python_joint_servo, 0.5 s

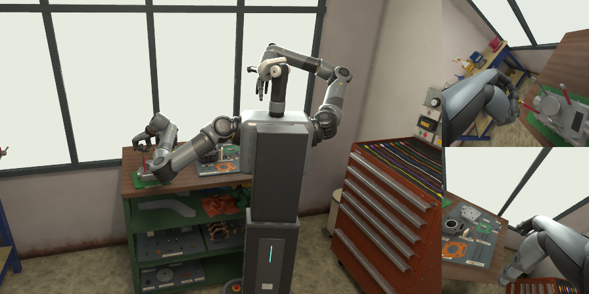R joints 112 52 -63 103 -93 98 -104, 436 32 466, 0 0 -100, 100 0 0, 96, tips 17 -13 122, 29 106 123, 6 107 125, -18 107 121. L joints -42 52 37 127 27 -91 76, 286 633 189, 0 4 -100, -18 -98 -4, 0, tips 17 -40 107, 24 -50 108, 6 -44 69, -13 -41 62. Torso joints 726. Camera -1242 194 957, 90 2 -43, 3 -100 2
right.servo_j([1.961, 0.902, -1.092, 1.799, -1.627, 1.712, -1.819])
right.gripper.move(0.096)
right.move_thumb(0.017, -0.013, 0.122)
right.move_index(0.029, 0.106, 0.123)
right.move_middle(0.006, 0.107, 0.125)
right.move_ring(-0.018, 0.107, 0.121)
left.servo_j([-0.736, 0.903, 0.649, 2.215, 0.474, -1.581, 1.319])
left.gripper.move(0.000)
left.move_thumb(0.017, -0.040, 0.107)
left.move_index(0.024, -0.050, 0.108)
left.move_middle(0.006, -0.044, 0.069)
left.move_ring(-0.013, -0.041, 0.062)
torso.move(0.726)

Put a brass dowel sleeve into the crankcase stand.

right.servo_j([1.963, 0.896, -1.093, 1.794, -1.627, 1.713, -1.819])
left.servo_j([-0.750, 0.904, 0.618, 2.201, 0.462, -1.547, 1.339])
left.move_thumb(0.018, -0.046, 0.104)
left.move_index(0.023, -0.044, 0.105)
left.move_middle(0.006, -0.044, 0.064)
left.move_ring(-0.013, -0.042, 0.057)
